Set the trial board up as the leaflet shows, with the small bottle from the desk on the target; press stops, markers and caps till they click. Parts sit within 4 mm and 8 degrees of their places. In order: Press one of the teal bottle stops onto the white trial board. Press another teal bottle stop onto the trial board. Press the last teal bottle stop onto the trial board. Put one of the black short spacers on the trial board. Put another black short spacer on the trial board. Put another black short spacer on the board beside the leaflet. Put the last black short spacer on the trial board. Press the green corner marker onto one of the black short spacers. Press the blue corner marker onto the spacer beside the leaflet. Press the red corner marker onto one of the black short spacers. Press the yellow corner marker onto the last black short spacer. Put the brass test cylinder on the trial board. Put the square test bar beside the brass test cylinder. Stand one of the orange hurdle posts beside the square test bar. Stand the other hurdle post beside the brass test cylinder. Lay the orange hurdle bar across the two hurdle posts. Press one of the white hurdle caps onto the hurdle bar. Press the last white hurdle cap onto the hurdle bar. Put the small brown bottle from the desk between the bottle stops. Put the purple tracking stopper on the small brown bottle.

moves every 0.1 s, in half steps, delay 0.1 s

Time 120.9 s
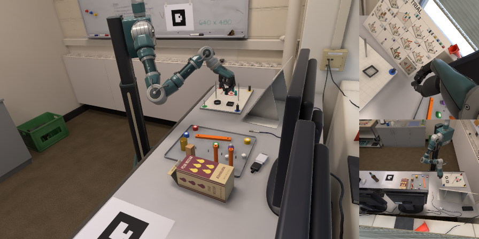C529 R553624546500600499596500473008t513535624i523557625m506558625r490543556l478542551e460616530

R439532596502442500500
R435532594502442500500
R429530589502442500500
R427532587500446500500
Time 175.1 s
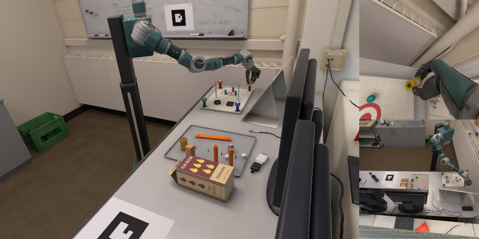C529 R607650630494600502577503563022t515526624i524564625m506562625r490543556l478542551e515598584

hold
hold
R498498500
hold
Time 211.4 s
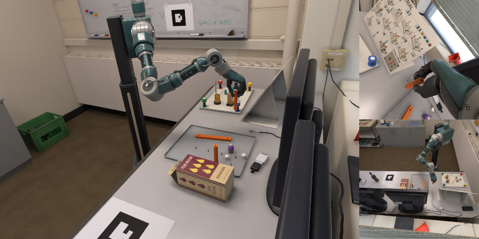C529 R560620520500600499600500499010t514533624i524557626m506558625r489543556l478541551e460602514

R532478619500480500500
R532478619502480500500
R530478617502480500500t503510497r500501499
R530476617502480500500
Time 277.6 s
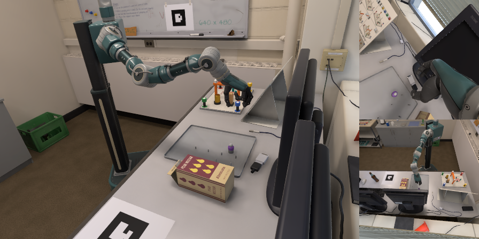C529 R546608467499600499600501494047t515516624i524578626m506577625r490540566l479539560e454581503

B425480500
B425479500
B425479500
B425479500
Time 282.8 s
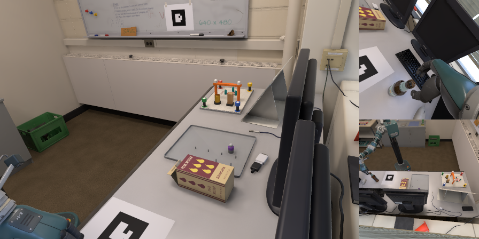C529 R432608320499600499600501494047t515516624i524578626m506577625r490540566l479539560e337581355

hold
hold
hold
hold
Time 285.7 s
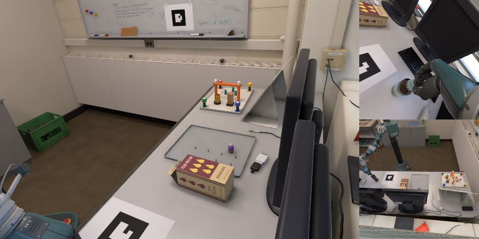C529 R431615322499600499600501494021t515527624i524562626m506563625r490541557l479540552e334586356

R516438569500492500500r500501499l500501499
R521450581500490500500r500502499
R523462585502490500500
R521464585502490500500
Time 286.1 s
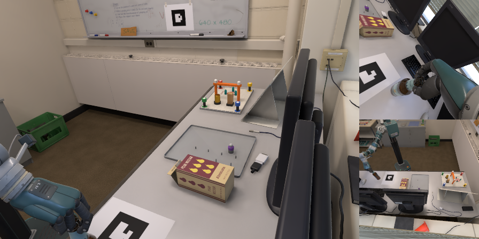C529 R435604336500600499600500499020t515527624i524562626m506563625r490542556l478541551e337585358

R521462585500490500500
R521462587500488500500
R521462589500488500500
R521464587500488500500
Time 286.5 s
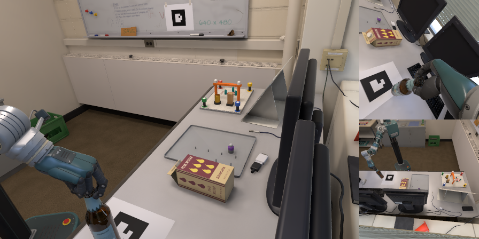C529 R439598350500600499600500505020t515527624i524562626m506563625r490543556l478541551e342584362

R521464587500490500500
R523464587502490500500
R523464587502490500500
R521464585500490500500
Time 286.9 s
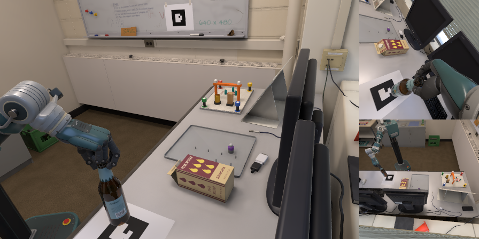C529 R444590369500600500599500514020t515527624i524562626m506563625r490543556l478541551e349583369

R521464587500490500500
R521462587500490500500
R521464587500490500500
R521464587500488498500
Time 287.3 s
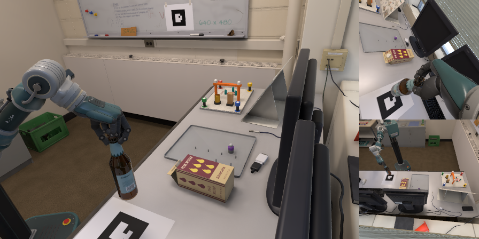C529 R449584386499600499598501520020t515527624i524562626m506563625r490543556l478541551e355579376

R521464585500488498500
R521464585500490500500
R521464587500490500500
R521464589500490500500
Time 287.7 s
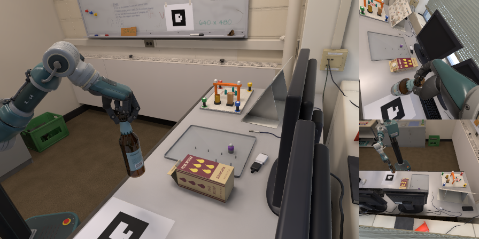C529 R453577403500600499596501528020t515527624i524562626m506563625r490543556l478541551e362574385

R521464587500490498500
R521464585500490498500
R521464585500490500500
R521464587500488500500
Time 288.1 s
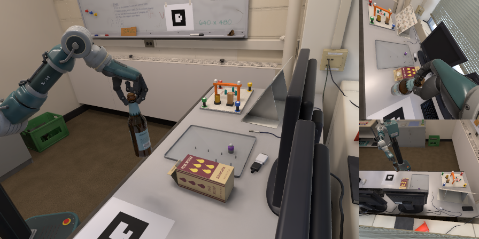C529 R457571418500600499594500534020t515527624i524562626m506563625r490543556l478541551e367567395

R521472583500490500500
R517490577500490498500
R514510559
R507526536500496500500
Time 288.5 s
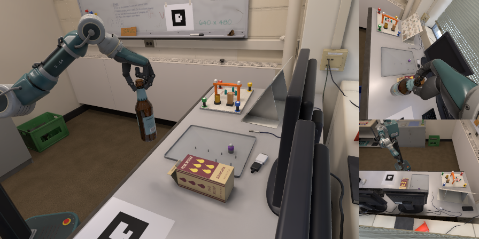C529 R462567436500600499591501541020t515527624i524562626m506563625r490543556l478541551e371558407

R501526516500498500500
hold
Rt504523493
hold
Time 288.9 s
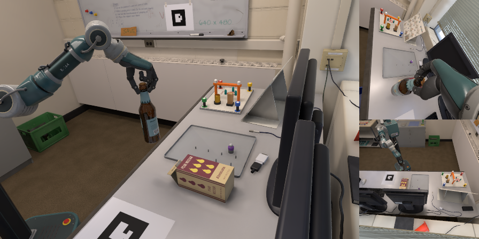C529 R463571439500600499591501542020t515527624i524562626m506563625r490543556l478541551e371560409

hold
hold
B501505501
B501514503
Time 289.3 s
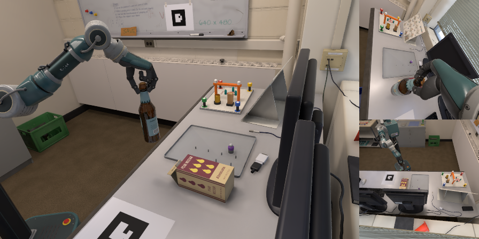C529 R463571439500600499591501542020t516527624i524562626m506563625r490543556l478541551e371560409

B502526505
B503536507
B505546509
B506554510
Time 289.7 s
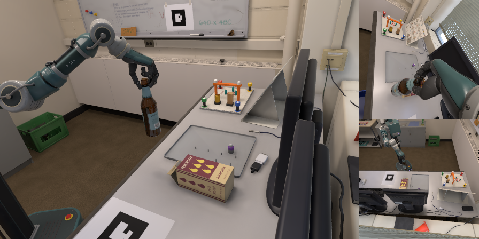C529 R463571452500600499590500544020t516527624i524562626m506563625r490543556l478541551e372560419

B506561512
B506566513
B506570514
B507573514
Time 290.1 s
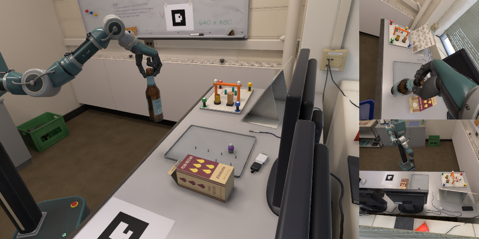C529 R464571483500600499588501547020t516527624i524562626m506563625r490543556l478541551e373560446

B507574514
B507573514
B506571513
B506567513
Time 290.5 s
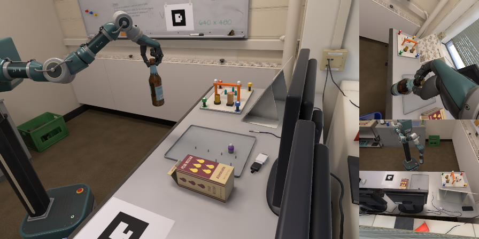C529 R463571516500600499587501550020t516527624i524562626m506563625r490543556l478541551e374560479

B506562512
B505555511
B504547509
B504538507
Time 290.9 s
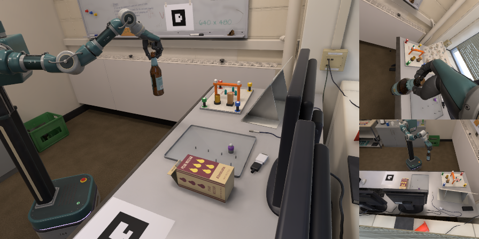C529 R461571551500600499585501553020t516527624i524562626m506563625r490543556l478541551e373560508

B503528505
B502517503
hold
B503501501
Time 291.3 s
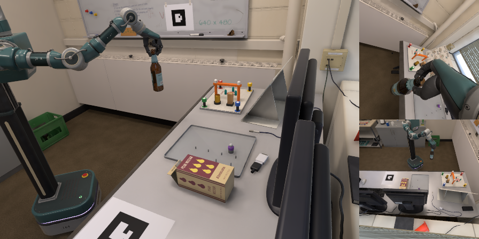C529 R460571564500600499584501554020t516527624i524562626m506563625r490543556l478541551e372560522

B507500501
B513500502
B518501502
B523501503
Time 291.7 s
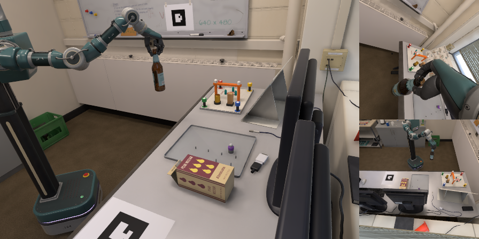C529 R463571565500600499584500554020t516527624i524562626m506563625r490543556l478541551e375560523

B527502504
B531502505
R496498500 B535502506
B539502506
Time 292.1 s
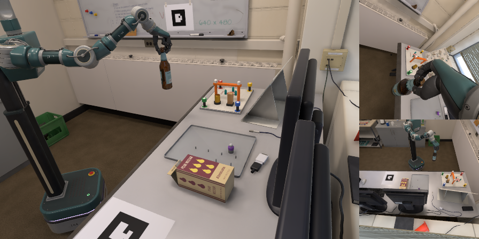C529 R473571570500600499583500555020t516527624i524562626m506563625r490543556l478541551e385560527

B543502506
B546502506
B549502507
B551502508
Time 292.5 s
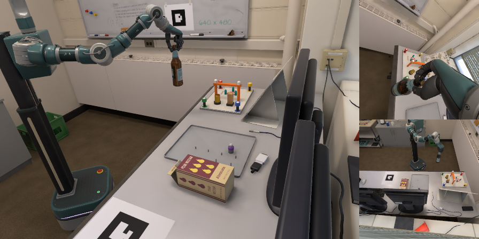C529 R490571578500600499582501557020t516527624i524562626m506563625r490543556l478541551e401560533

B553502508
B555502508
B556502508
B556502509
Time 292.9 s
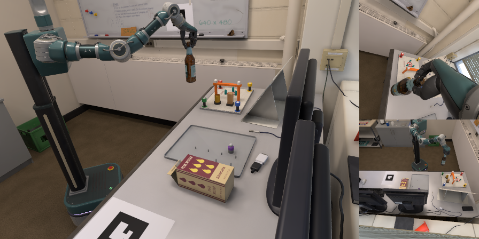C529 R510571589500600499581501558020t516527624i524562626m506563625r490543556l478541551e422560541

B556503509
B556503508
B555503508
B553502508
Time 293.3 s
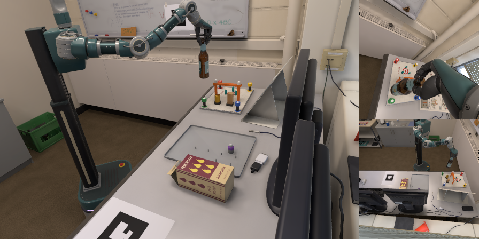C529 R531571600500600499580501560020t516527624i524562626m506563625r490543556l478541551e444560551

Rt502523493 B551502508
B549502507
B547502507
B544502506
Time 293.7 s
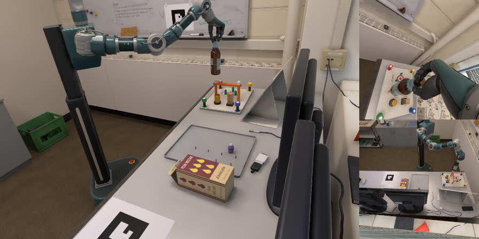C529 R550571611500600499579501562020t515527624i524562626m506563625r490543556l478541551e464560560

B540501506
B536501505
B532501505
B528502504
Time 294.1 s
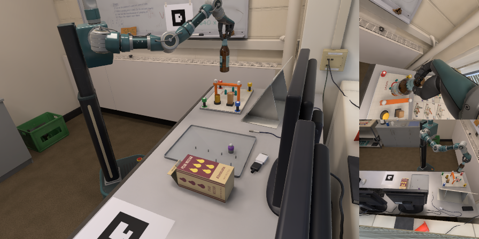C529 R564571619500600499577501563020t515527624i524562626m506563625r490543556l478541551e480560567

B523501503
B518501503
B513500502
B508500501
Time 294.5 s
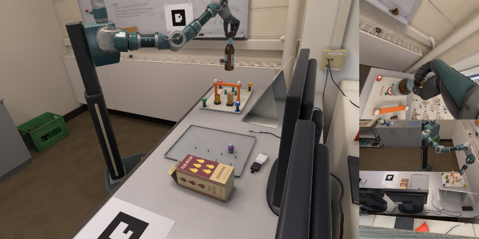C529 R572571624500600499577501564020t515527624i524562626m506563625r490543556l478541551e489560572

hold
hold
hold
hold
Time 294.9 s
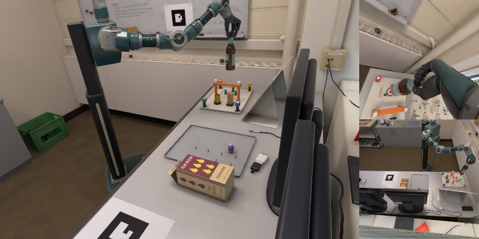C529 R573571625500600499577501564020t515527624i524562626m506563625r490543556l478541551e491560573

hold
hold
hold
R496494500
R496480500
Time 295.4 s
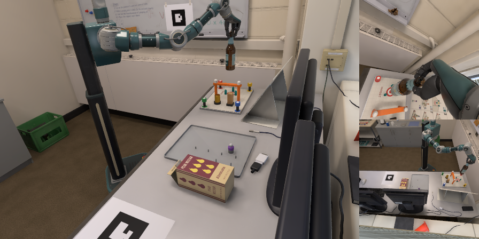C529 R573571625500600499577501564020t515527624i524562626m506563625r490543556l478541551e491560573

R498466500
R500472502
R502490500
R502524500
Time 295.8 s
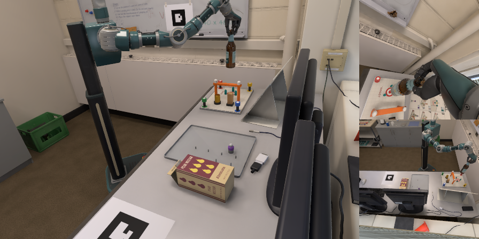C529 R573567625500600499577500564020t515527624i524562626m506563625r490543556l478541551e492556574

R500548500
R498574500
R498582500
R496586500
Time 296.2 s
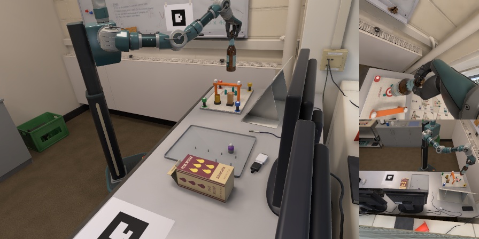C529 R574575625500600499577501564020t515527624i524562626m506563625r490543556l478541551e491561573

R494586502
R494584502
R496580502
R496564500
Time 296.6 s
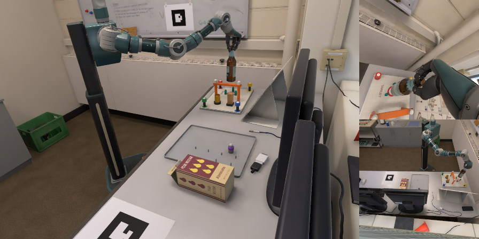C529 R574593625500600499577501564020t515527624i524562626m506563625r490543556l478541551e489573571

R496544502t504523493
R496520502
R496506502
hold
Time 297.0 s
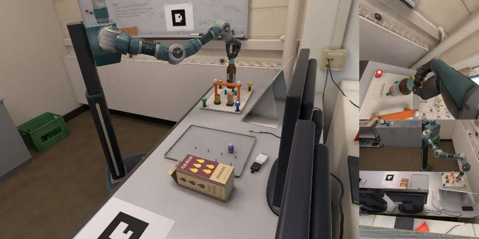C529 R574603625500600499577501564020t516527624i524562626m506563625r490543556l478541551e487578571

hold
hold
hold
R496496500
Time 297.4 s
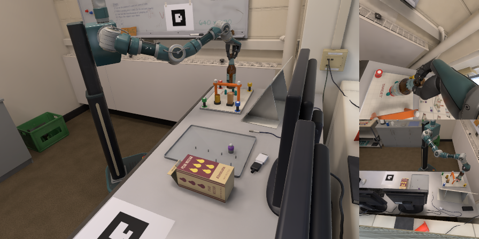C529 R574604625500600499577500564020t516527624i524562626m506563625r490543556l478541551e487578571

hold
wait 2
R496502502500498498500
R498508504498498496500
R498514504
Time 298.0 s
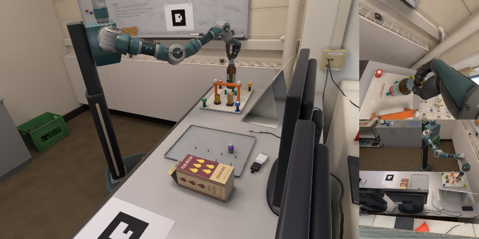C529 R574604625500600499577500564020t516527624i524562626m506563625r490543556l478541551e487578570

R496518502
R496524502
R496528500
R496526502
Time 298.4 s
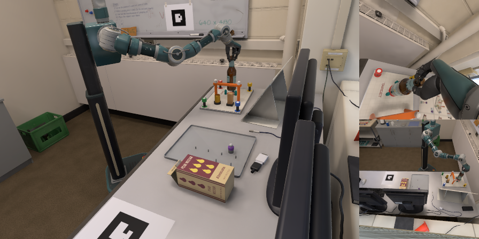C529 R575608625502600499576500565020t516527624i524562626m506563625r490543556l478541551e486580570

R496520500
R496512502
R496508500t502523492
hold
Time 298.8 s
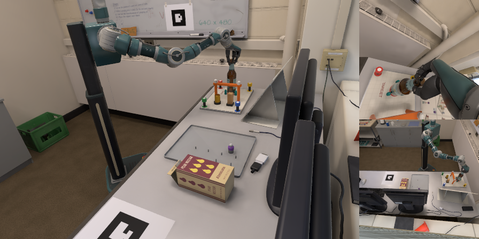C529 R575613625502600499576500565020t516527624i524562626m506563625r490543556l478541551e485582570

hold
hold
R496500502
R498502502
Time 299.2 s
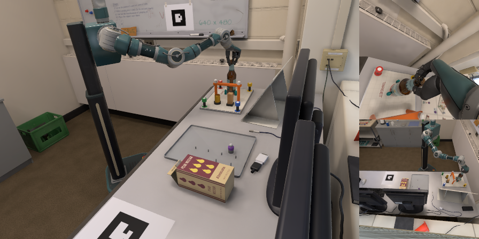C529 R575613625502600499576500565020t515527624i524562626m506563625r490543556l478541551e485582570

R498506502
R498506502
hold
R496502500
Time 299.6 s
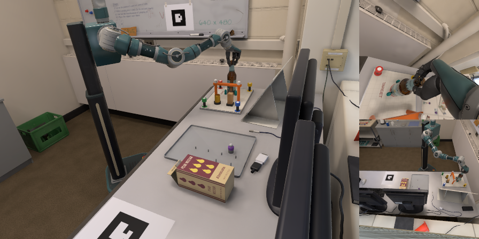C529 R575615625502600499576499565020t515527624i524562626m506563625r490543556l478541551e485582571

R496502500
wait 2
R496500500t501512497i498493498m500495498
R496498500t500501500i500500501m500499500
R496496500t500499500i500501500m500501500
Rt500499500i500501500m500502500
Rt500499499i500502499m500502499
R496492500t500498500i500503500m500503500
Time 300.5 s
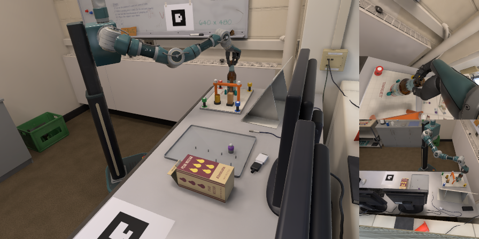C529 R575615625502600499576500565024t515525624i524564626m506564625r490543556l478541551e485582571

R496476500t500492500i500511499m500509500r500499504l500500502
R494454494t500492500i500512499m500510500l500499503
R491432476500504500500t500495500i499509499m500508500r500498507l501498506
R486424451500508500500
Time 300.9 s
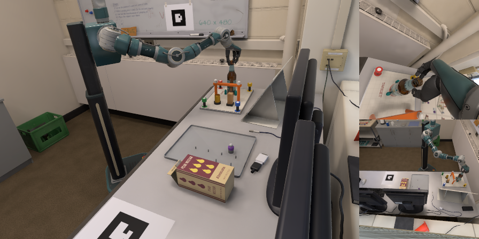C529 R575611624502600499576500565039t515519624i524573625m506572625r490542559l478541553e486581570

R483442423500512500500r500501503l500500503
R477474403500514500500r500500502l500500502
R474506393500514500500r500500502l500500502
R474522391500514500500
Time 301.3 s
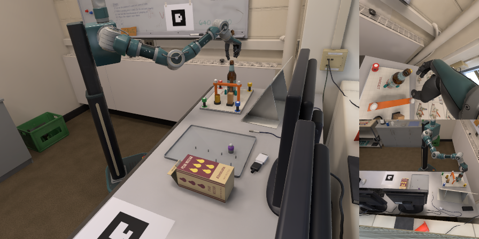C529 R572600611502600498581499559044t515517624i523577625m506576625r490542564l478540557e486584560

R474532391500516502500r500499501
R474534391500516502500r500499501
R474534391500516502500
R474534391500516500500l500499501
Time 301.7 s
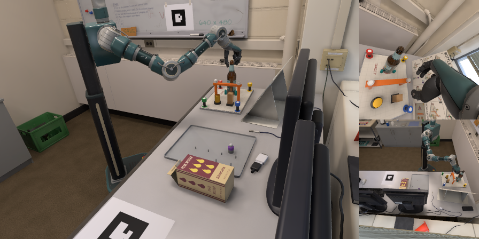C529 R568605588502600499587499550044t515517624i523577625m506576625r490540566l478540559e479593544

R476534393500516500500
R474536393500514500500
R476534391500514502500
R474536391500516502500
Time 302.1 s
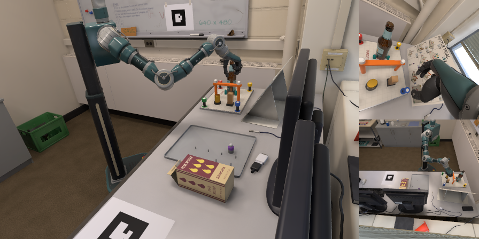C529 R563613566502600499592499540044t515517624i523577625m506576625r490540566l478539560e471599530

R476534391500516500500
R474536391500516500500
R476532391500516500500
R476534391498516500500
